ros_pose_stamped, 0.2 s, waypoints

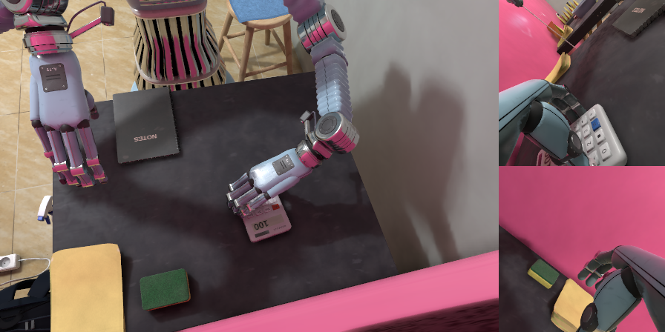R 571 -177 236, 0 0 -100, 100 0 0, 108, tips 16 23 126, 25 155 127, 7 155 127, -11 156 122, -28 156 103. L 647 120 19, 12 1 -99, -16 99 -1, 97, tips 16 -32 128, 25 -145 128, 6 -146 127, -11 -145 122, -28 -144 107. Camera 898 -11 774, -39 16 -91, 23 97 7
right_pose: {position: {x: 0.5713, y: -0.1767, z: 0.2360}, orientation: {x: -0.707, y: -0.707, z: 0.000, w: 0.000}}
right_gripper: {position: 0.1080}
right_thumb: {thumb_x: 0.0161, thumb_y: 0.0228, thumb_z: 0.1263}
right_index: {index_x: 0.0249, index_y: 0.1553, index_z: 0.1273}
right_middle: {middle_x: 0.0065, middle_y: 0.1551, middle_z: 0.1273}
right_ring: {ring_x: -0.0114, ring_y: 0.1558, ring_z: 0.1225}
right_little: {little_x: -0.0280, little_y: 0.1559, little_z: 0.1030}
left_pose: {position: {x: 0.6475, y: 0.1204, z: 0.0188}, orientation: {x: -0.079, y: 0.995, z: 0.002, w: 0.063}}
left_gripper: {position: 0.0972}
left_thumb: {thumb_x: 0.0156, thumb_y: -0.0318, thumb_z: 0.1279}
left_index: {index_x: 0.0246, index_y: -0.1450, index_z: 0.1276}
left_middle: {middle_x: 0.0065, middle_y: -0.1460, middle_z: 0.1272}
left_ring: {ring_x: -0.0114, ring_y: -0.1454, ring_z: 0.1223}
left_little: {little_x: -0.0277, little_y: -0.1439, little_z: 0.1065}

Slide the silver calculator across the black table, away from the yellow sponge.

right_pose: {position: {x: 0.5715, y: -0.1767, z: 0.2359}, orientation: {x: -0.707, y: -0.707, z: 0.000, w: 0.000}}
left_pose: {position: {x: 0.6541, y: 0.1655, z: 0.0164}, orientation: {x: -0.095, y: 0.994, z: 0.004, w: 0.060}}
left_gripper: {position: 0.0819}
left_thumb: {thumb_x: 0.0159, thumb_y: -0.0415, thumb_z: 0.1296}
left_index: {index_x: 0.0240, index_y: -0.1384, index_z: 0.1288}
left_middle: {middle_x: 0.0065, middle_y: -0.1408, middle_z: 0.1279}
left_ring: {ring_x: -0.0113, ring_y: -0.1428, ring_z: 0.1231}
left_little: {little_x: -0.0277, little_y: -0.1440, little_z: 0.1062}
